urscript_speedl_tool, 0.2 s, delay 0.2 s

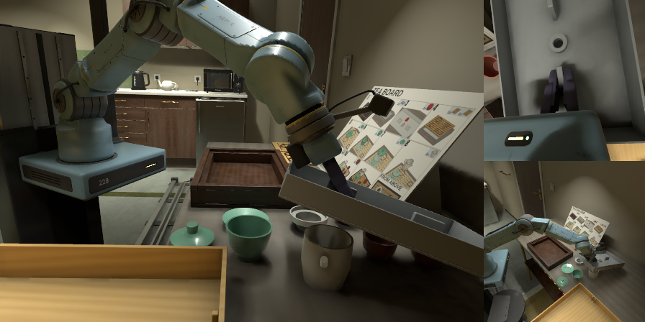R 149 149 374, 50 83 -25, -19 -18 -96, 7. Base. Camera 1098, 1 28 96, 100 -3 0

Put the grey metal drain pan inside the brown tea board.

speedl(in_tool([0.026, 0.008, -0.042, 0.01, 0.01, 0.01]), a=5)
rq_move(255)
set_base([0.000, 0.000, 0.00])
